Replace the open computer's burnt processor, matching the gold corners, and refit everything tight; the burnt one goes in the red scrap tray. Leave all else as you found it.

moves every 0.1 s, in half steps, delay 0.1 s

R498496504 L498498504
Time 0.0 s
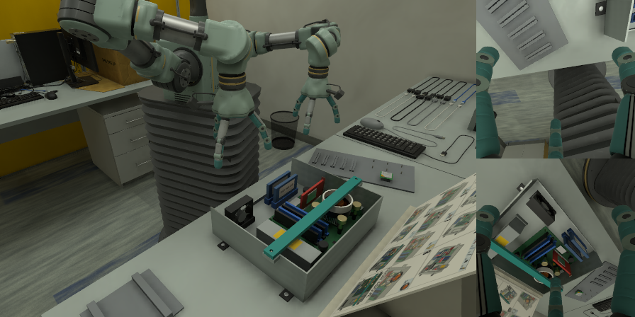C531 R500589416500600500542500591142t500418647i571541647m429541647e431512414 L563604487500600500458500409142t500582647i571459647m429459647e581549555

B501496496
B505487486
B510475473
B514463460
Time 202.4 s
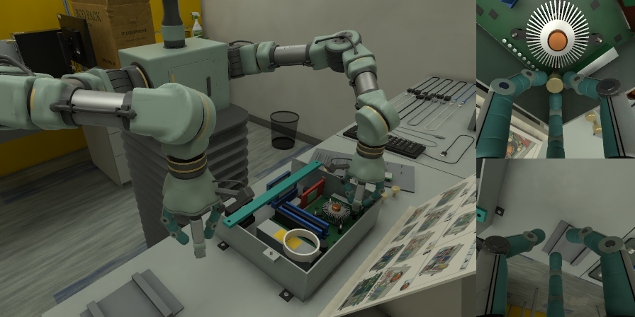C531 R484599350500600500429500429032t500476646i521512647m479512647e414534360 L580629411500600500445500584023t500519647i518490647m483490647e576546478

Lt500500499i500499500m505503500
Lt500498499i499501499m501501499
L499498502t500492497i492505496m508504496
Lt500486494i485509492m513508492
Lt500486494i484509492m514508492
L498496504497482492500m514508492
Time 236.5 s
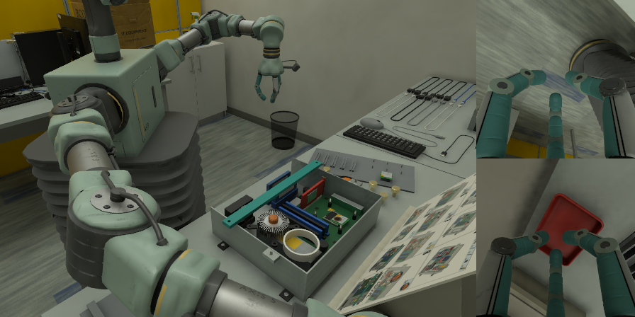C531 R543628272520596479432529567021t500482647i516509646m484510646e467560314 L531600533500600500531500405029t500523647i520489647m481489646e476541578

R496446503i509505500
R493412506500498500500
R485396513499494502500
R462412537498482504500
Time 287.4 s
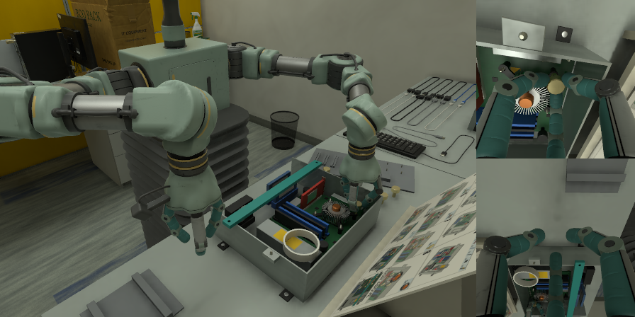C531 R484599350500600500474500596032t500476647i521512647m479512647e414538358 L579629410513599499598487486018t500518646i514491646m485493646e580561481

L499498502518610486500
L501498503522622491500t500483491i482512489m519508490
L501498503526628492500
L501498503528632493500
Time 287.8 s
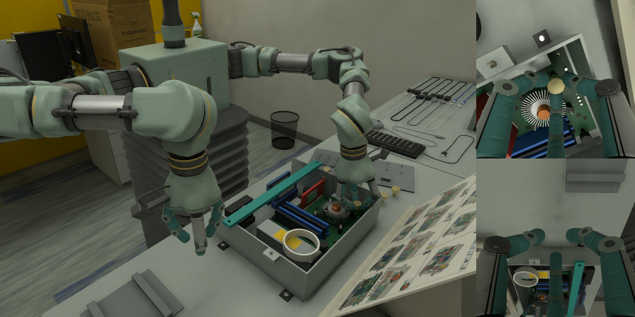C531 R485599350500600500474500596032t500476647i521512647m479512647e414538358 L579629410521598497569483430018t500518647i515491646m486493645e579556480

L501498503529632494500
L502498501529632494500
L502498501529632494500i480513487m517508491
L502498501529634496500
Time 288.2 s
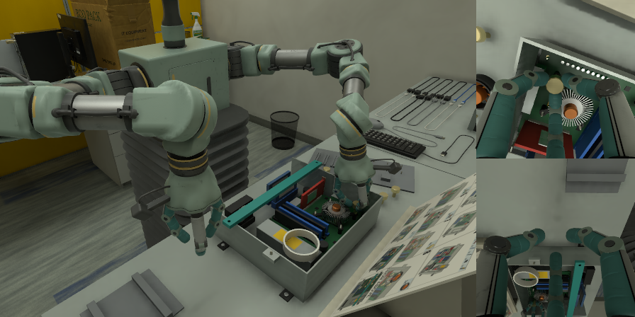C531 R485599350500600500474500596032t500476647i521512647m479512647e414538358 L579629410521598497498498400018t500517646i516491647m487492645e578551479

L503498504529634496500
L503498504529634496500t500486493i479514486m517510491
L502498501528632493500
L502498501528632493500
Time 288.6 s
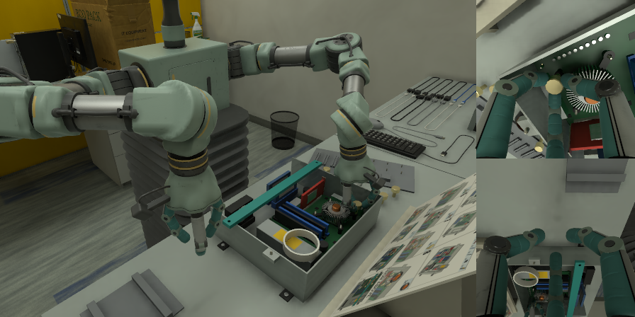C531 R485599350500600500474500596032t500476647i521512647m479512647e414538358 L579629410521598497427513433018t500516645i516490647m486491645e577547478

L502498501529632494500m519510490
L502498501529634494500
L502498501529634494500t500488494i481516486m520511488
L502498501529634496500
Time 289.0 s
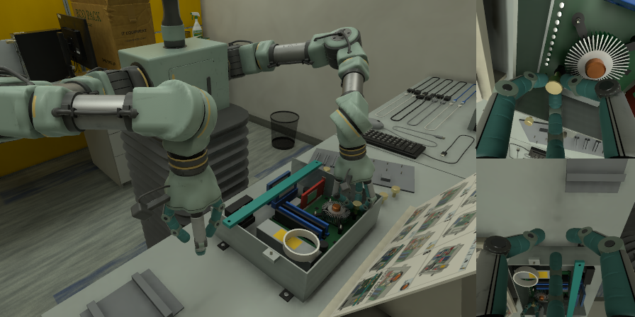C531 R484599350500600500474500596032t500476647i521512647m479512647e414538358 L579629410521598497402521497018t500515645i515489647m485491647e575544477

L502498501529634496500
L502498501527626495500m522509487
L500498500520588496500
L499498502511546496500
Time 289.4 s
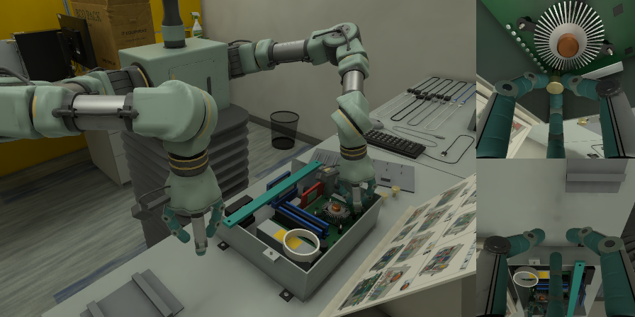C531 R485599350500600500473500596032t500476647i521512647m479512647e414538358 L579629410521598497439516577018t500516645i514490646m484492647e574541476

hold
Li483515488
hold
Lt500490496i487511492m518507490
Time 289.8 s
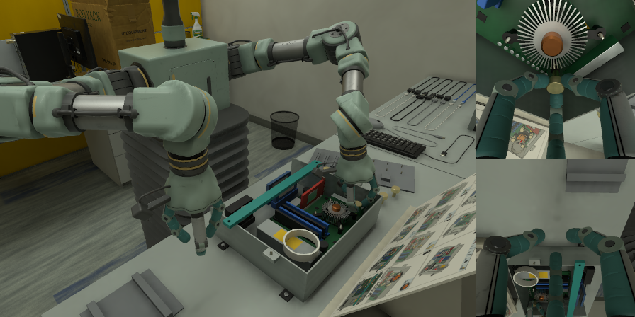C531 R485599350500600500474500596032t500476647i521512647m479512647e414538358 L579629410521598497455512589019t500517645i514490646m484492647e574541476

Lt500497499i495504498m506502497
Lt500501500i501500500m499500500
Lt500502500i502499500m498499500
Lt500503500i502499500m498498500
L501500503i502499500
hold
Lm499499500
L500496504497492501500i502500500m498499499
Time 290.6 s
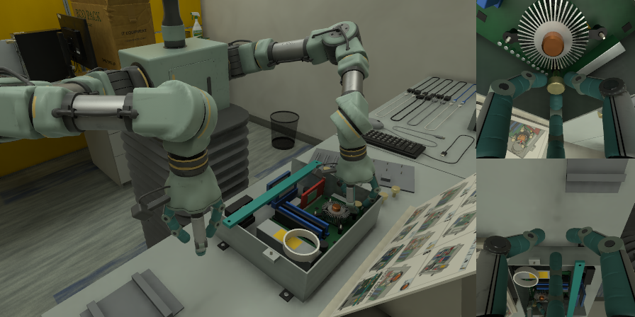C531 R485599350500600500474500596032t500476647i521512647m479512647e414538358 L579629410522598497456512589025t500521645i517488646m481490647e574541475

L498490504488456501500t500501501
L499482502479412503500t500502501i502500501m499499500
L499482502473380505500i502500501m500499500
L501484503471368506500
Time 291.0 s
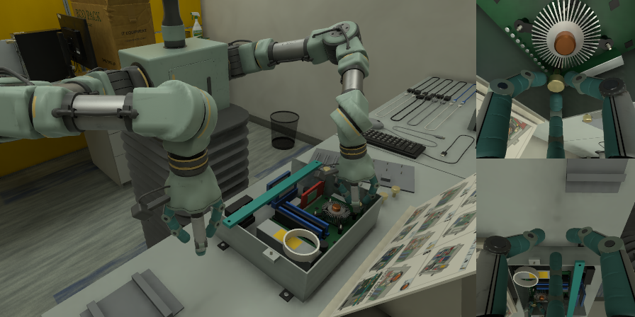C531 R485599350500600500474500596032t500476647i521512647m479512647e414538358 L579628410522598497430518569029t500522646i518488646m480489647e574541476

L500492504471364504500
L498494504470364503500
L500498504470362503500
L501498503469362505500
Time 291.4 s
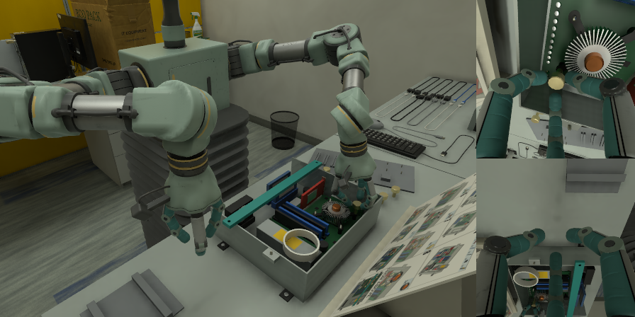C531 R485599350500600500474500596032t500476647i521512647m479512647e414538358 L579627410522598497402522505028t500522646i519490646m481488646e575542477

L503498504469362505500
L501500503469364505500i502498500
L499498502470364503500i501499500
L499496502470364503500
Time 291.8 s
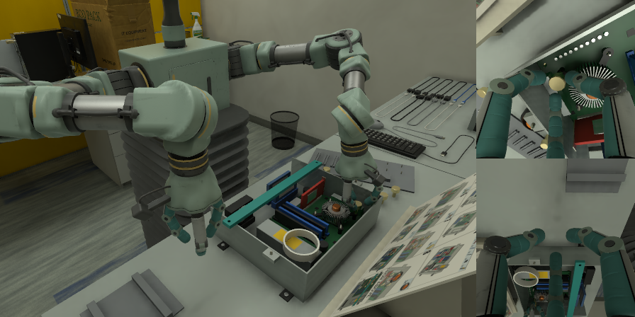C531 R485599350500600500474500596032t500476647i521512647m479512647e414538358 L579627410521598497438511422029t500522646i520488647m481488647e577545478

L498496504469364505500
L498498504469364505500
L498498504469364505500
L499500502471362506500
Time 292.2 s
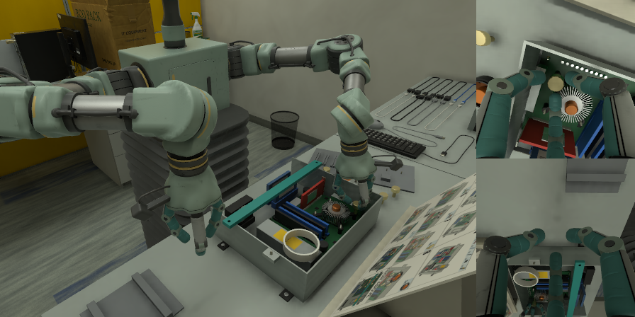C531 R485599350500600500474500596032t500476647i521512647m479512647e414538358 L579627410522598496515493401029t500522646i520488647m480488647e578549480

L500498504471362506500
L501498503471362504500
L501500503470364503500
L499504502470364503500
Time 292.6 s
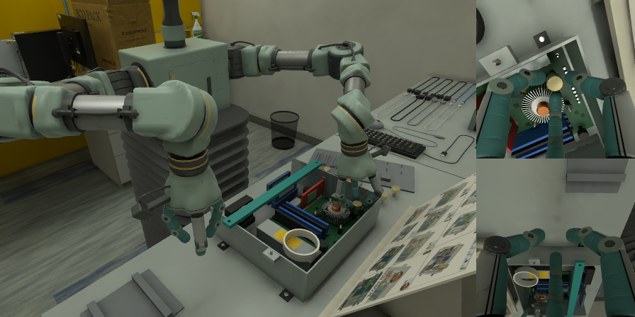C531 R485599350500600500474500596032t500476647i521512647m479512647e414538358 L579627410521598497582481446029t500522646i520488647m480488647e579553480

L498508504470364503500
L498510504471370504500
L500506504479408503500
L501502503
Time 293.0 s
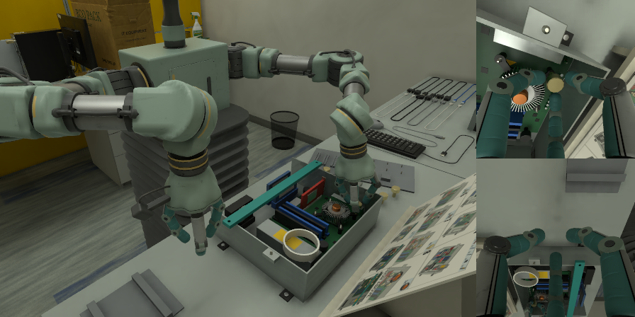C531 R485599350500600500474500596032t500476647i521512647m479512647e414538358 L579628410522598497597479515029t500522646i520488647m480488647e580559481

hold
L499498502
L499498502500500500500
Lt500496500i497502500m503502500
Li496503500m504503500
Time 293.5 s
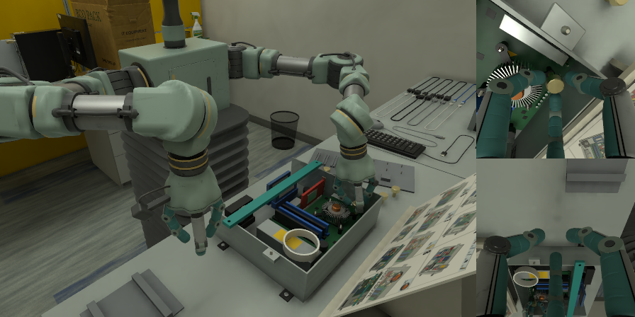C531 R485599350500600500474500596032t500476647i521512647m479512647e414538358 L579629410522598497592481535029t500522646i520488647m480488647e580561481

Lt500496500
Lt500496500i496503500m504503500
Lt500501500i500500499m505502500
Lt500497498i495503497m505503497
Lt500490495i487507493m512507493
Lt500488494i485509492m514508491
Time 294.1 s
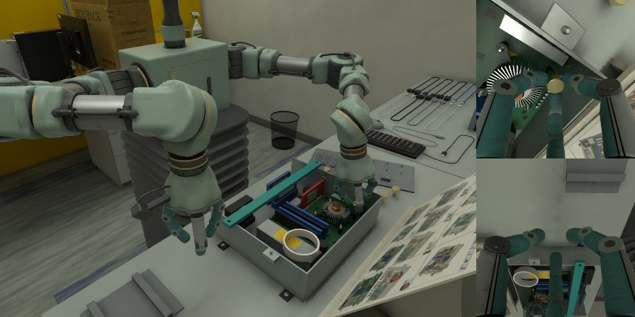C531 R485599350500600500474500596032t500476647i521512647m479512647e414538358 L579629410522598497592481535022t500519647i517490646m485491647e580561481

L498496504500508500500t500489495i486508493
L498496504510546498500m513507493
L498496504520592496500
L499496502529626496500
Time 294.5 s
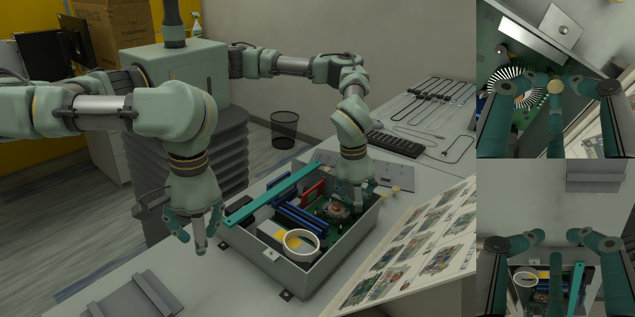C531 R485599350500600500474500596032t500476647i521512647m479512647e414538358 L579629410521598497593481533019t500518646i515491646m485492646e580561481

L499496502531640495500
L501496503531644495500
L500496504531644495500
L500496504531644495500i487510493
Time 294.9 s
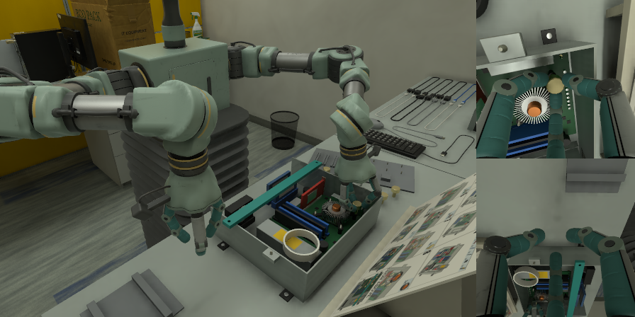C531 R485599350500600500474500596032t500476647i521512647m479512647e414538358 L579629410521598497585480451019t500518646i516490646m486492646e579555480

L501496503531644495500t500489495i486510492m514507493
L501498503531644495500i486511492
L501498503532644493500t500487494i484512490m515508492
L501498503532644493500t500486494i482513488m517509490
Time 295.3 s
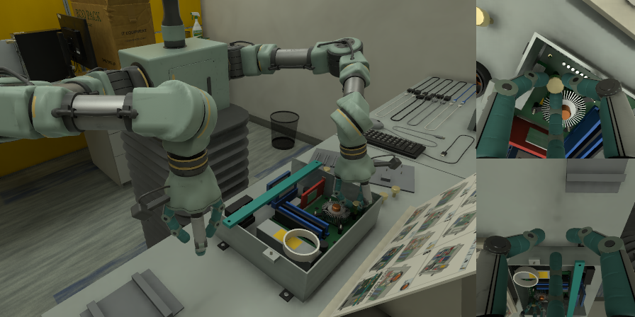C531 R485599350500600500474500596032t500476647i521512647m479512647e414538358 L579629410521598496516493402019t500517646i516490647m486492645e578551479

L501498503532644493500i481514487m518510490
L501498503531644495500
L501498503531644495500t500487494m519510489
L501498503532646493500
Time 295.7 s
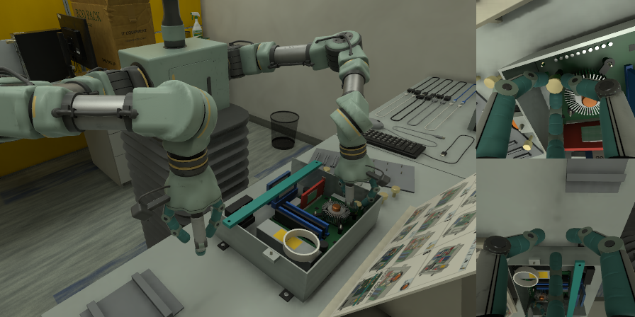C531 R485599350500600500474500596032t500476647i521512647m479512647e414538358 L579629410521598497436511424018t500516645i515490647m485492646e577546478

L501498503532646493500
L502498501532644493500t500488495i481516486m520510488
L502498501532644493500
L502498501532644493500
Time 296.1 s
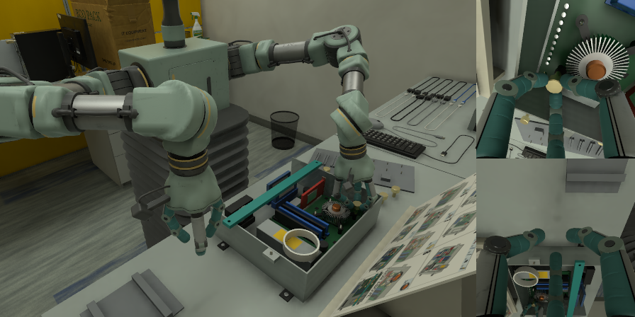C531 R485599350500600500474500596032t500476647i521512647m479512647e414538358 L579629410521598497402521502018t500515644i515490647m485492646e575543477

L502498501532644493500
L502498501531644495500t500489495m522509487
L500500500529636494500
L500500500520598496500t500488494i483515488m522508487
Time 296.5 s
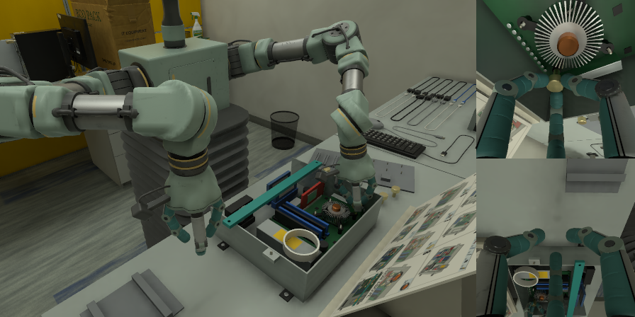C531 R485599350500600500473500596032t500476647i521512647m479512647e414538358 L579629411521598497439516578018t500516645i514490646m484493646e574540476

L499500502511552496500
hold
Lt500486494i482512489m520506489
hold
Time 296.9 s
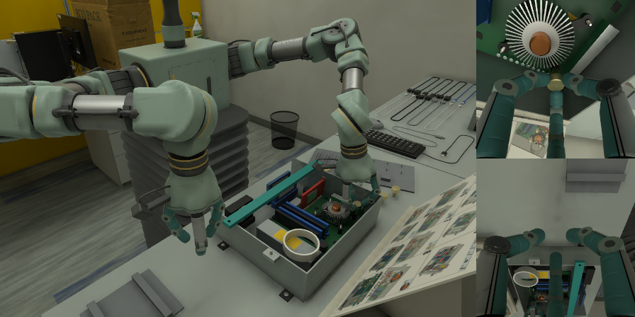C531 R485599350500600500474500596032t500476647i521512647m479512647e414538358 L579628410522598496478508597018t500518646i515492646m486493646e573539475

Lt500489495i486509492m515505492
Lt500496498i495503498m505502498
Lt500501500i501500500m499500500
Lt500502500i502499500m498499500
Lt500503500i502499500m498498500
Li502499500
Lm499499500
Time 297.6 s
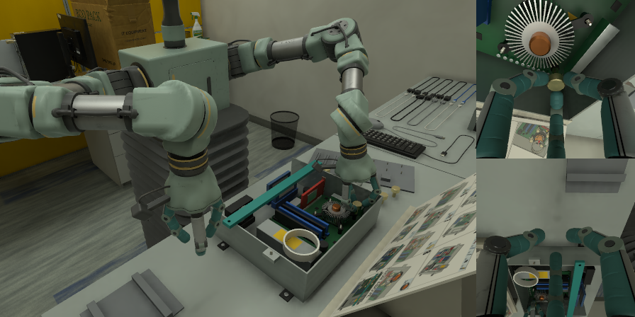C531 R485599350500600500474500596032t500476647i521512647m479512647e414538358 L579628410522597497478508597023t500520646i517491646m484492646e573539475

Lt500500499
L498496504497492501500t500499500
L498492504490452502500
L498488504480406504500
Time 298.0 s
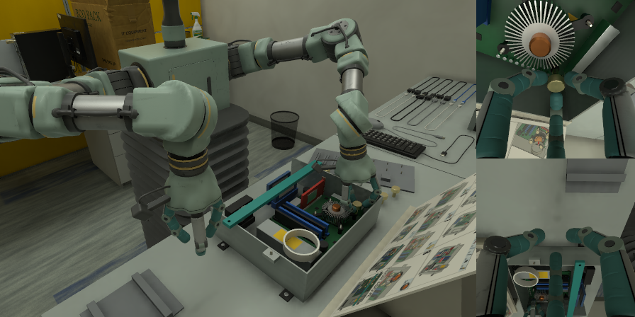C531 R485599350500600500474500596032t500476647i521512647m479512647e414538358 L579629410522598497477508597025t500521646i519490646m483491646e573539475

L501488503471374504500
L501488503469362505500t500501500i501499500m498499500
L501492503467358504500t500502500m498498500
L498494504467356504500
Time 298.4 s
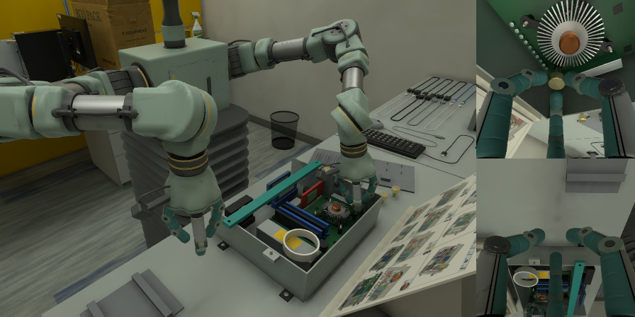C531 R485599350500600500474500596032t500476647i521512647m479512647e414538358 L579627410522598497424519563025t500521646i519490646m482491646e574540476

L498496504467356504500i501499501m499498501
L498498504469356505500
L501498503469356505500i501498501m499499501
L503500504469356505500i502497501
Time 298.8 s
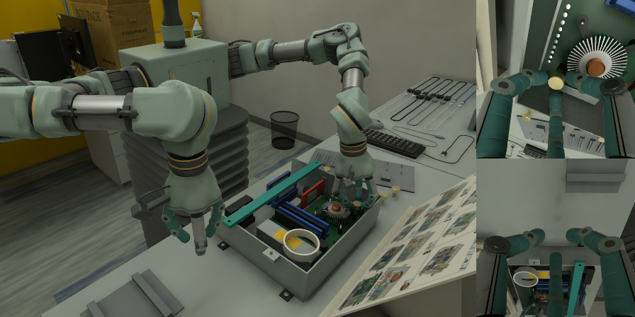C531 R484599350500600500474500596032t500476647i521512647m479512647e414538358 L579627410522598497404521480028t500523646i519491646m481489647e575542477

L503498504467356504500
L499498502467356504500i501499500
L498498504467356504500
L499496502469356505500e508536502
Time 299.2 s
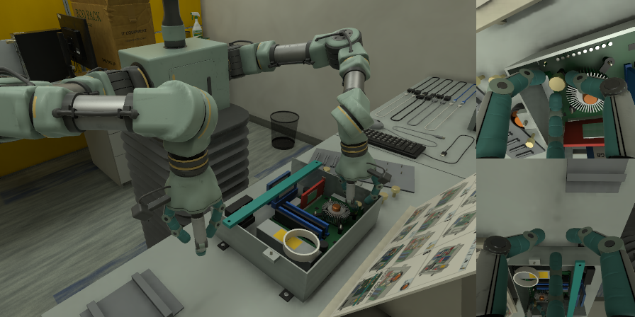C531 R485599350500600500473500596032t500476647i521512647m479512647e414538358 L579627410522598497453507412030t500523646i520488647m480489647e576545478

L498498504469356505500
L501498503469356505500
L500498504467356504500
L500498504467356504500
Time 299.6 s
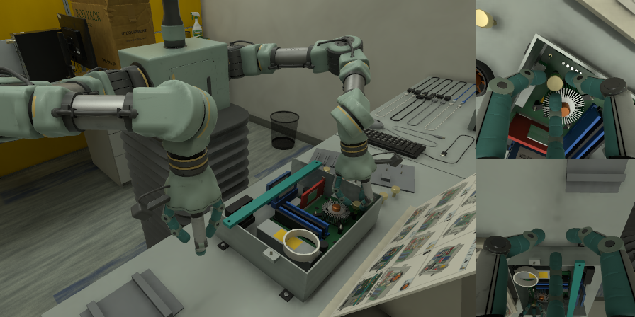C531 R485599350500600500474500596032t500476647i521512647m479512647e414538358 L579627410521598497536489407029t500523646i520489646m480489647e578550479

L498500504467356504500
L499504502469356505500
L499508502469356505500
L499510502471364506500
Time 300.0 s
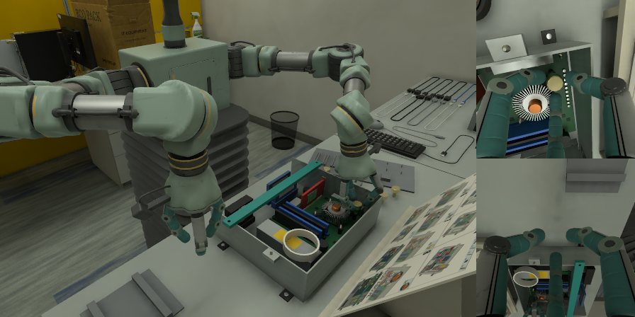C531 R485599350500600500474500596032t500476647i521512647m479512647e414538358 L579627410522598497593478470030t500523646i520488647m480489647e579556480

L501506503479404503500
hold
hold
L498498504
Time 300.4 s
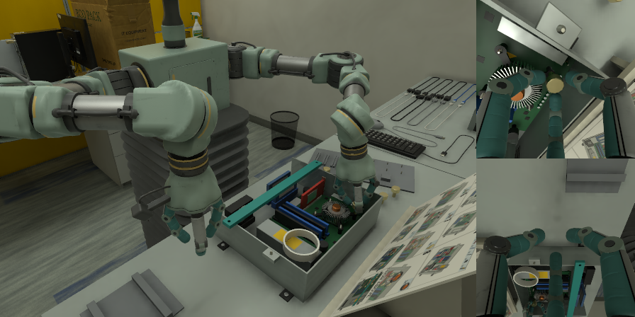C531 R485599350500600500474500596032t500476647i521512647m479512647e414538358 L579629410521598497592481533030t500523646i520488647m480489647e580561481

hold
Lt500497501i496502500m504502500
Lt500496501m505503500
Lt500496500i496503500
Lt500494500i496503500m505503500
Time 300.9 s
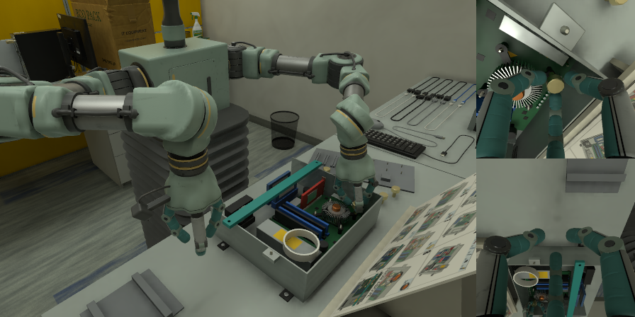C531 R485599350500600500474500596032t500476647i521512647m479512647e414538358 L579629410521598497592481534025t500521647i518489647m483490647e580561481

Lt500498500i498501500m501501500
Lt500494497i492504496m508505495
Lt500488493i485509491m516509490
Lt500483491i479512487m521512486
L499498502500506500500i481511488
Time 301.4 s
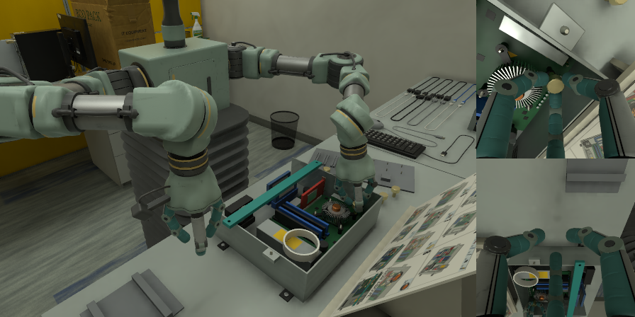C531 R485599350500600500474500596032t500476647i521512647m479512647e414538358 L579629410521598497592481534019t500518646i516491646m485491647e580561481

L499496502510546498500m520511488
L499496502520594496500
L499496502527628495500
L499496502531640495500
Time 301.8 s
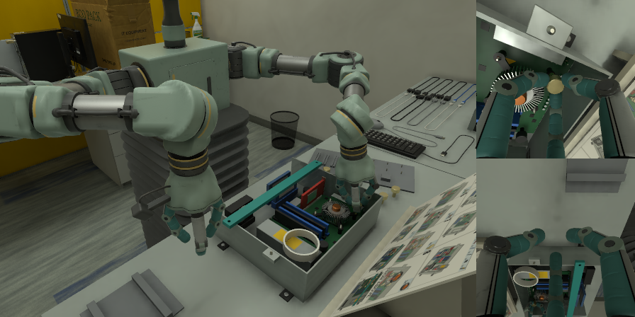C531 R485599350500600500473500596032t500476647i521512647m479512647e414538358 L579629410521598497597479511018t500517646i515491646m485492646e580559481

L498496504531642495500
L498496504531644495500t500487494i484510491m517508492
L500496504531644495500t500489495i487509493m514506494
L501496503532644493500
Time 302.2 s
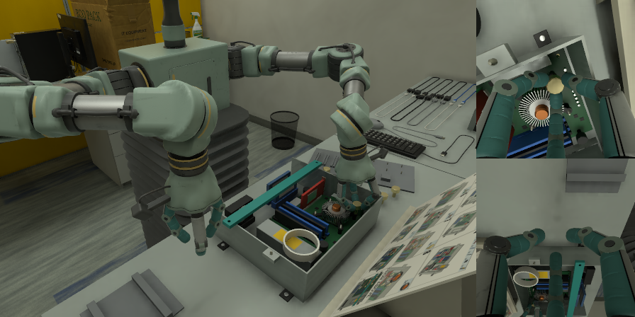C531 R485599350500600500474500596032t500476647i521512647m479512647e414538358 L579629410521598497578481440018t500517646i515491646m486493645e579554480

L501498503532644493500i486509492
L501498503532644493500t500488494i484511489m516507492
L501498503531644495500t500487494i482512488m518508491
L501498503531644495500t500486493i480514486m520509489
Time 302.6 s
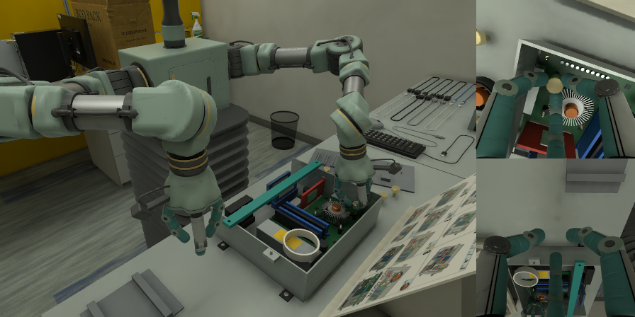C531 R484599350500600500474500596032t500476647i521512647m479512647e414538358 L579629410521598496494498400018t500516646i516490647m486492646e578549479

L501498503532644493500
L501498503532644493500
L501498503532644493500
L503498504531644495500
